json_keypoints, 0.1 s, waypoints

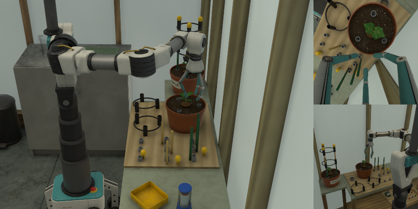R 634 -132 1050, 0 1 -100, 100 -5 0, 51, tips 0 -32 199, 28 16 199, -28 16 199. Base. Camera 254 -1845 2074, 10 85 -52, 99 -11 0
{"arm": {"points": [634.2, -132.3, 1170.4, 598.5, -129.7, 1050.5, 669.7, -133.6, 1050.4], "thumb": [0.0, -32.2, 199.1], "index": [27.9, 16.1, 199.0], "middle": [-27.6, 15.8, 199.1]}, "base": [0.0, 0.0, 0.000]}

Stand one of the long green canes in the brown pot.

{"arm": {"points": [640.8, -191.5, 1160.9, 604.9, -195.2, 1040.8, 677.0, -188.4, 1040.9], "thumb": [0.0, -32.4, 199.4], "index": [27.7, 16.1, 199.4], "middle": [-28.5, 16.7, 199.7]}, "base": [-0.1, 1.0, 0.000]}
